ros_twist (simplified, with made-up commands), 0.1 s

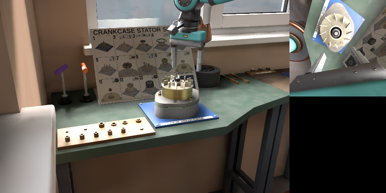R 600 -228 158, 0 -3 -100, 93 -37 1, 80. Base. Camera 611 691 396, 14 -92 -36, -99 -15 -1

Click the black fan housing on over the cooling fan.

twist: {linear: {x: -0.076, y: -0.126, z: -0.005}, angular: {x: -0.11, y: 0.14, z: 1.77}}
gripper: {position: 0.048}
cmd_vel: {linear: {x: 0.000, y: 0.000}, angular: {z: 0.00}}
